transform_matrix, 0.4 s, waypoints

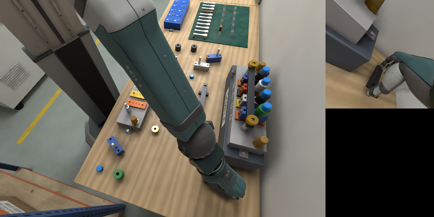R 760 3 18, 2 -12 -99, 99 15 0, 51, tips 15 1 124, 15 91 125, 6 43 71. Base. Camera 679 -115 524, -37 34 -86, 73 68 -5
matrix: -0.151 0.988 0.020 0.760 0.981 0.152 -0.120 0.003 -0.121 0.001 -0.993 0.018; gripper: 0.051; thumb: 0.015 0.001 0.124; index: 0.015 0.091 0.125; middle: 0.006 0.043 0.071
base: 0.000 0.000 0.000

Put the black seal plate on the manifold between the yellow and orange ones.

matrix: -0.203 0.979 0.030 0.613 0.972 0.205 -0.113 0.038 -0.116 0.006 -0.993 0.065; gripper: 0.036; thumb: 0.014 0.004 0.124; index: 0.015 0.088 0.125; middle: 0.006 0.043 0.070
